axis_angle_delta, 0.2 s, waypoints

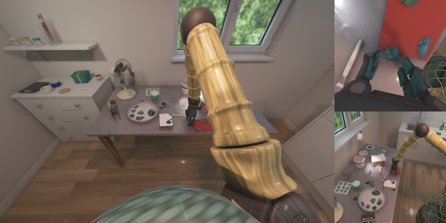R 650 -478 780, 0 0 -100, -95 32 0, 54. Base. Head -24 42. Camera 127 -35 1489, 68 -30 -67, -41 -91 0

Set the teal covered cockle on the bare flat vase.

position: 0.0 0.1 -1.1
base: 0.0 0.0 0.0
